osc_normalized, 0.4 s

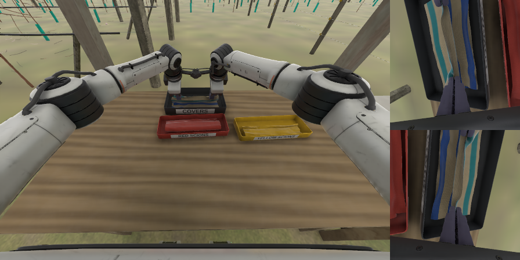R 730 -87 74, 45 1 -89, 89 1 45, 2. L 727 85 72, 45 1 -90, -90 -1 -45, 2. Base. Head 0 49. Camera 148 0 469, 66 0 -75, 0 -100 0

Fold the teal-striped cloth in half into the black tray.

[-0.121, -0.001, -0.085, -0.007, 0.131, 0.002, 1.00, -0.118, 0.002, -0.089, -0.004, 0.127, -0.002, 0.95, 0.000, 0.000, 0.000, 0.000, 0.000]
